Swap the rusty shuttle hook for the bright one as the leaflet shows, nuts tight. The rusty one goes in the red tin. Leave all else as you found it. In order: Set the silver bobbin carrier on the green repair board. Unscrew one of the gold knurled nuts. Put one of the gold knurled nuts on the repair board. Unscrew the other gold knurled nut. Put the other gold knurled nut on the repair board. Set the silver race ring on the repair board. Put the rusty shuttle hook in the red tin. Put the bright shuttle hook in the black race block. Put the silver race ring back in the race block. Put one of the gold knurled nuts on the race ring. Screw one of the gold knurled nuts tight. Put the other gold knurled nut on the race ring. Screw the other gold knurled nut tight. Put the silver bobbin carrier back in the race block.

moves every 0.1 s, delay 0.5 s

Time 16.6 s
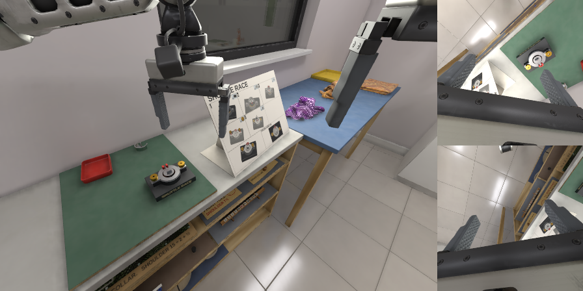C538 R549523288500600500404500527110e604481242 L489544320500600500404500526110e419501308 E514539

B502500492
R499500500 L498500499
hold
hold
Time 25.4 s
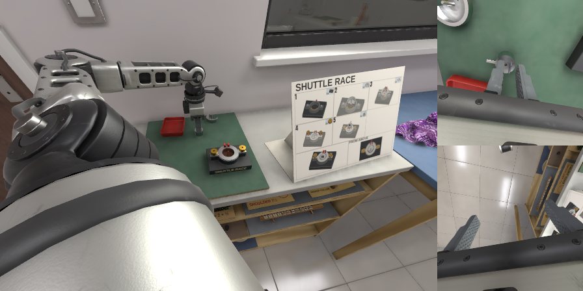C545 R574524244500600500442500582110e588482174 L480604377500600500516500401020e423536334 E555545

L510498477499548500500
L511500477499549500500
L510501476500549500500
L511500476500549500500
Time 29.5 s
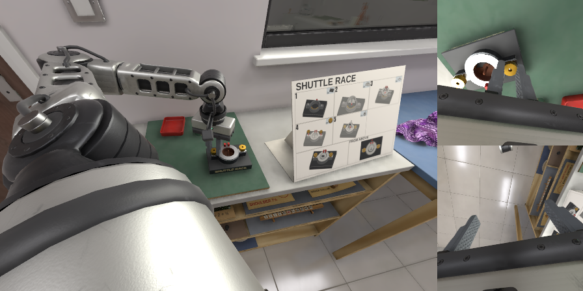C545 R574523244500600500442500582110e588482174 L496598340500600500403500525019e424535335 E555545

L501500500500445500500
L501500500500445500500
L501500500500445500500
L501500500500445500500
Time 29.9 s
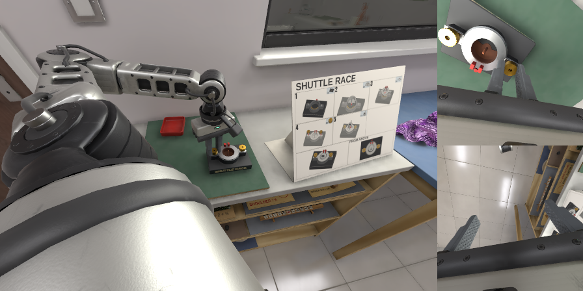C545 R574523244500600500442500582110e588482174 L496598340500600500416500445019e424534335 E555545

L501500500500445500500e500502499
L501500500500445500500
L501500501500445500500
L501500501500445500500
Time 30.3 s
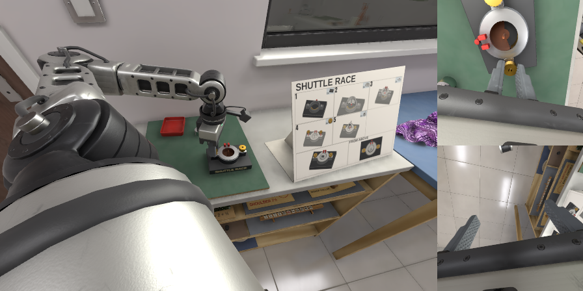C545 R574524244500600500442500582110e588482174 L496598340500600500485500401019e424535335 E555545

L501500501501445500500
L501500501501444500500
L501500501500444500500e501502499
L500500501500445500500
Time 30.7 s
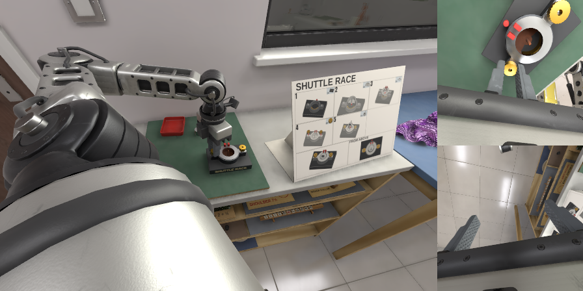C545 R574523244500600500442500582110e588482174 L496598340500600500563500422019e424535335 E555545

L500500501501445500500
L500500501501445500500
L500500501500445500500
L500500501500448500500
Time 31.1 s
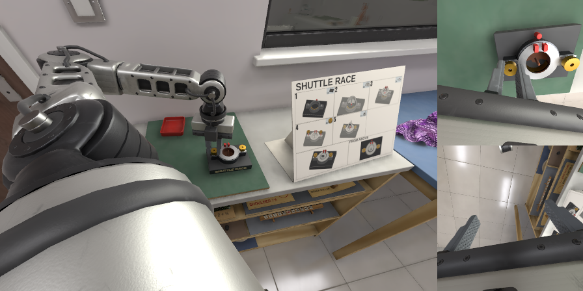C545 R574524244500600500442500582110e588482174 L496598340500600500600500495019e424535335 E555545

L500500501500468500500
L500500501500489500500
hold
hold
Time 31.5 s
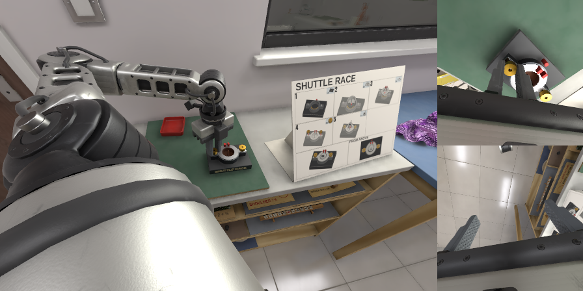C545 R574523244500600500442500582110e588482174 L496598340500600500571500570019e424535335 E555545

L500500501500523500511
L500500501500546500500
L500500500500555500500
L500500499500556500500
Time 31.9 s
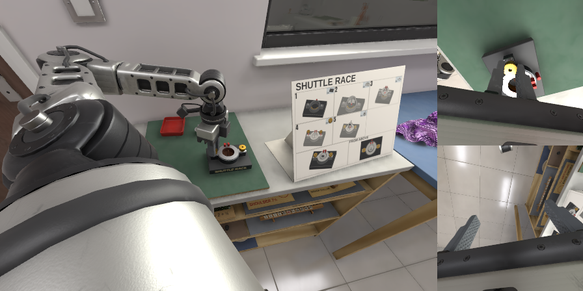C545 R574523244500600500442500582110e588482174 L496598340500600500539500592019e424535335 E555545

L500500499500556500500
L500500500500555500500
L500500500500555500500
L500500500500555500500
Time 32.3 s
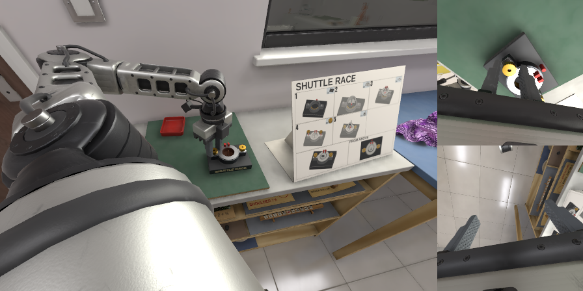C545 R574523244500600500442500582110e588482174 L496598341500600500574500567030e424534335 E555545

L500500500500555500500e500502499
L500500500500555500500
L500500500500555500500
L500500500500555500500
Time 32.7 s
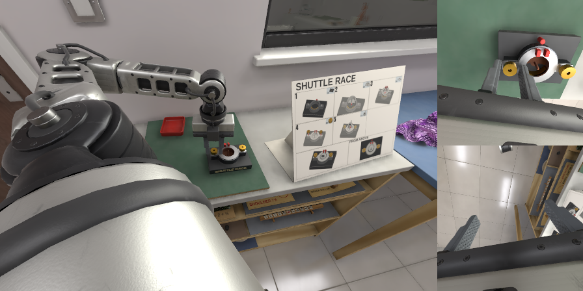C545 R574523244500600500442500582110e588482174 L496598340500600500599500490030e424534335 E555545

L500500500500555500500
L500500500500555500500
L500500500500555500500
Re501500500 L500500500500555500500e500503500
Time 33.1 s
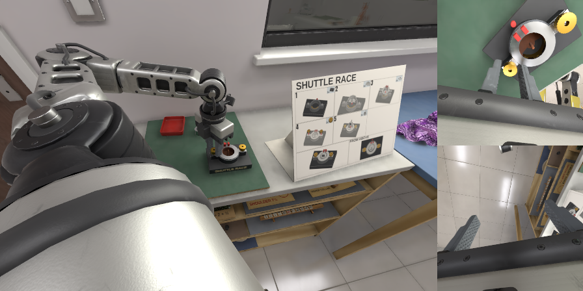C545 R574523244500600500443500582110e588482174 L496598340500600500559500419030e424534335 E555545

L500500500499555500500
L500500501500555500500
L500501500500555500500
L500500500500555500500
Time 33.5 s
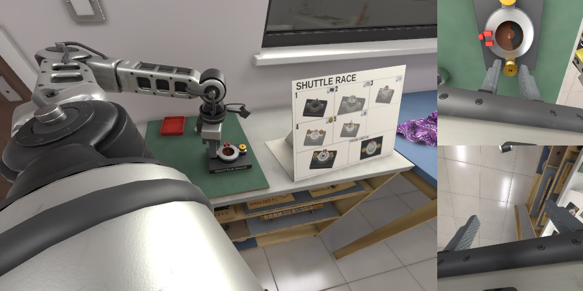C545 R574523244500600500442500582110e588482174 L496598340500600500480500402030e424533336 E555545

L500500500500555500500
L500500500500555500500
L500500500500555500500
L500500500500555501500
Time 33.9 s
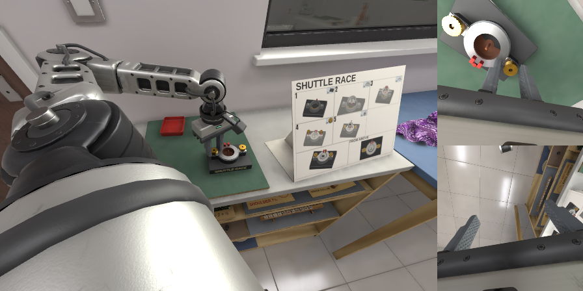C545 R574523244500600500442500582110e588482174 L496598340500600500409500458030e424534335 E555545

L500500500500555501500e501503500
L500500500500551500496
L500500500500532500500
L500500500500509500474
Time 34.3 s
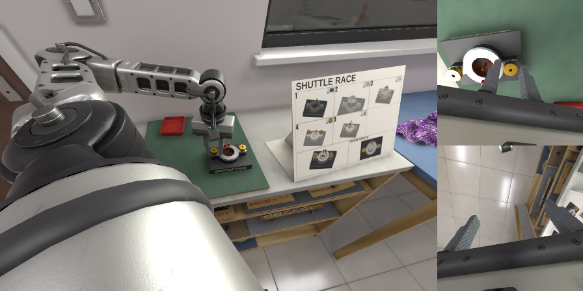C545 R574523244500600500442500582110e588482174 L496598341500600500408500539030e424533335 E555545

L500500500500480500500
L500500500500456500500
L500500500500446500500
L500500500500445500500
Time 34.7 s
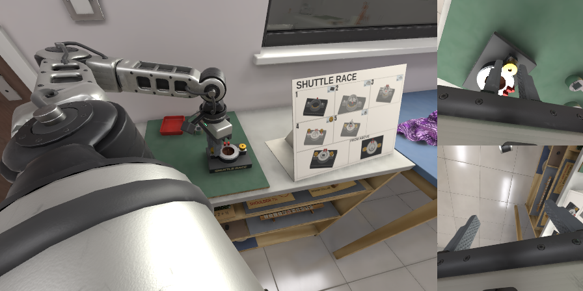C545 R574522244500600500442500582110e588482174 L496597341500600500451500587026e424533335 E555545

L500500500500445500500
L500500500500445500500
L500500500500445500500
L500500500500444500500
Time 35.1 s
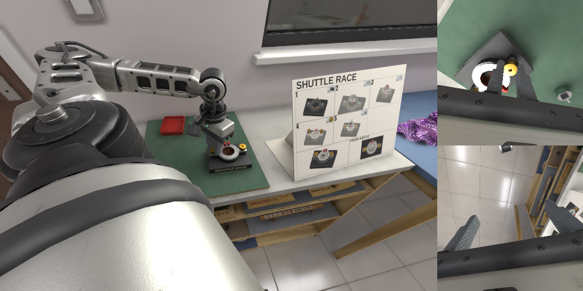C545 R574522244500600500442500582110e588482174 L496597340500600500415500553020e424533336 E555545

Re501500500 L501500500500444500500e500503500
L501500500500445500500
L501500500500445500500
L501500500500445500500
